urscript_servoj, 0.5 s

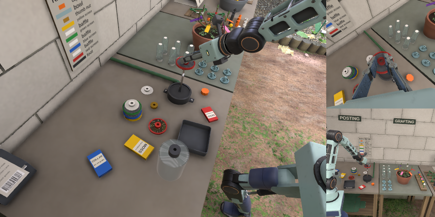R joints 21 20 -13 123 -23 -9 25, 525 -322 223, 60 -39 -70, -54 -84 0, 24. Torso joints 312. Base. Camera 468 301 666, 13 -62 -78, -95 -30 8
servoj([0.3728, 0.3405, -0.2294, 2.1553, -0.4023, -0.1574, 0.4391])
rq_move(210)
set_torso([0.312])
set_base([0.000, 0.000, 0.0000])

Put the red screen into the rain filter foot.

servoj([0.3536, 0.3694, -0.2522, 2.1605, -0.3823, -0.1911, 0.4279])
rq_move(228)
